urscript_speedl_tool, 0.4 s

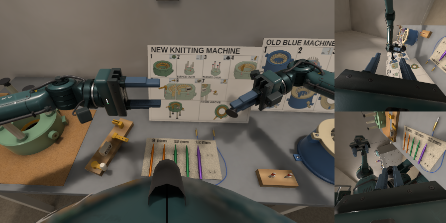R 196 345 318, -88 31 -35, 30 95 10, 16. L -28 259 281, 100 0 0, 0 100 -1, 54. Base. Head 0 49. Camera 552, 0 75 66, 100 0 0

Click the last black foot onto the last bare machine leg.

speedl(in_tool([0.028, -0.113, 0.112, 0.57, 0.48, -1.32]), a=5) # right
rq_move(235) # right
speedl(in_tool([0.000, 0.000, 0.000, 0.00, 0.00, 0.00]), a=5) # left
rq_move(131) # left
set_base([0.000, 0.000, 0.000])
set_head([0.00, 0.00])
